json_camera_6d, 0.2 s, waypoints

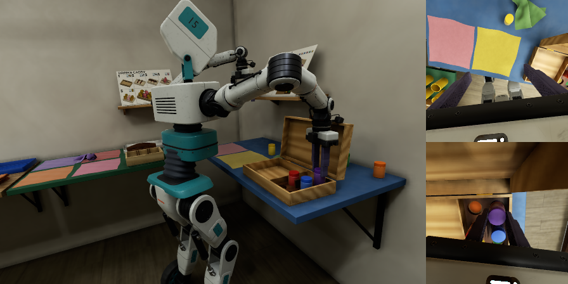R 421 115 864, 7 97 23, 17 22 -96, 41. L 177 -248 1279, 8 97 23, 67 12 -73, 128. Base. Camera 1234, -8 -97 -23
{"right": {"position": [0.421, 0.115, 0.864], "rotation": [0.983, -0.110, 0.146, 0.167, 0.218, -0.962], "gripper": 0.041}, "left": {"position": [0.177, -0.248, 1.279], "rotation": [0.737, -0.212, 0.641, 0.671, 0.124, -0.731], "gripper": 0.128}, "base": [0.000, 0.000, 0.000]}

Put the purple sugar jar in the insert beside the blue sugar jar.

{"right": {"position": [0.421, 0.121, 0.866], "rotation": [0.983, -0.109, 0.145, 0.166, 0.218, -0.962], "gripper": 0.031}, "left": {"position": [0.177, -0.248, 1.279], "rotation": [0.737, -0.212, 0.641, 0.671, 0.124, -0.731], "gripper": 0.128}, "base": [0.000, 0.000, 0.000]}
